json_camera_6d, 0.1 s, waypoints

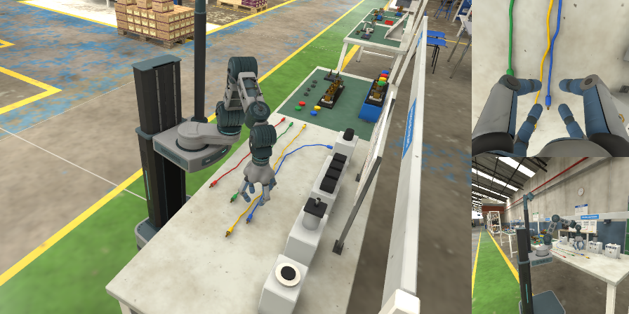R 78 145 1132, -4 81 58, 42 54 -73, 50, tips 0 -34 157, 35 0 158, 0 35 157, -34 0 157. Base. Camera 866, 8 -80 -60
{"arm": {"position": [0.078, 0.145, 1.132], "rotation": [0.909, -0.213, 0.359, 0.416, 0.541, -0.731], "gripper": 0.050, "thumb": [0.000, -0.034, 0.157], "index": [0.035, 0.000, 0.158], "middle": [0.000, 0.035, 0.157], "ring": [-0.034, 0.000, 0.157]}, "base": [0.000, 0.000, 0.000]}

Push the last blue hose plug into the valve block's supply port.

{"arm": {"position": [0.066, 0.174, 1.129], "rotation": [0.918, -0.178, 0.355, 0.390, 0.572, -0.721], "gripper": 0.050, "thumb": [0.000, -0.035, 0.157], "index": [0.035, 0.000, 0.157], "middle": [0.000, 0.035, 0.157], "ring": [-0.034, 0.000, 0.157]}, "base": [0.000, 0.000, 0.000]}
